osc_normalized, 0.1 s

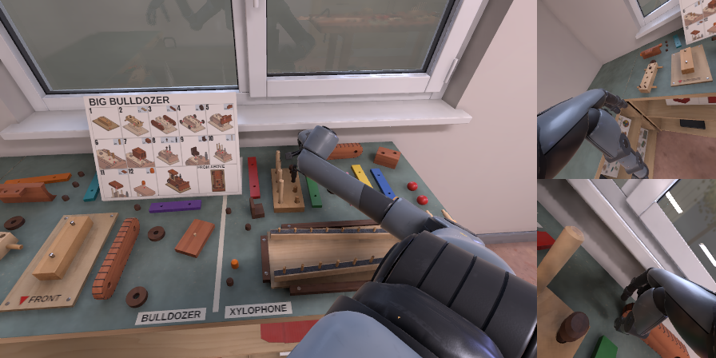R 526 -645 37, 14 -30 -94, 77 -56 29, 18, tips 17 22 124, 26 70 125, 6 44 75, -13 40 67. L 446 391 241, 0 0 -100, -100 0 0, 96, tips 17 13 122, 29 -106 123, 6 -107 125, -18 -107 121. Base. Head -44 42. Camera 110 -58 555, 53 -52 -67, -70 -72 0

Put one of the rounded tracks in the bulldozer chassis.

[-0.004, -0.026, -0.008, -0.006, -0.008, -0.033, 0.62, 0.000, 0.000, 0.000, 0.000, 0.000, 0.000, 0.000, 0.000, 0.000, 0.000, 0.000, 0.000, 0.000, 0.000, 0.000, 0.000, 0.000, 0.000, -1.00, 0.000, 0.000, 0.000, 0.000, 0.000, 0.000, 0.000, 0.000, 0.000, 0.000, 0.000, 0.000, 0.000, 0.000, 0.000, 0.000, 0.000]
